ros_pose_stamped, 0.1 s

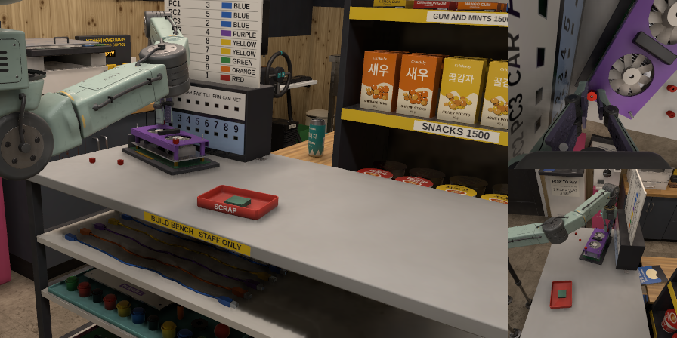R 784 340 93, 4 0 -100, -92 -38 -4, 13. Base. Camera -123 -876 400, 69 66 -29, 70 -72 4
pose: {position: {x: 0.7840, y: 0.3403, z: 0.0931}, orientation: {x: -0.830, y: 0.558, z: -0.016, w: 0.013}}
gripper: {position: 0.0127}
base: {forward: 0.0000, left: 0.0000, turn_left: 0.000}

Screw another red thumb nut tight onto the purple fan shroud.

pose: {position: {x: 0.7842, y: 0.3400, z: 0.0932}, orientation: {x: -0.657, y: 0.753, z: -0.011, w: 0.019}}
gripper: {position: 0.0079}
